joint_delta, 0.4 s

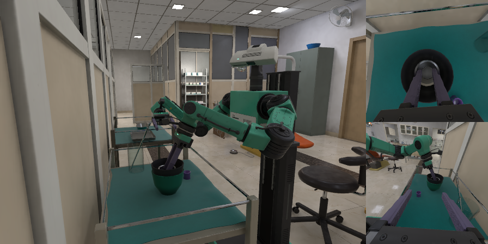R joints 36 25 -2 97 102 -98 131, 496 -87 966, -1 95 -30, 100 1 0, 80. L joints 58 47 -44 95 -126 89 32, 551 188 870, 45 0 -89, 0 -100 0, 26. Torso joints 650. Camera 703 896 1164, -28 -94 -17, -96 29 -1

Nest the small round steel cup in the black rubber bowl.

R501500499498499500499500 L471505490500488464504511
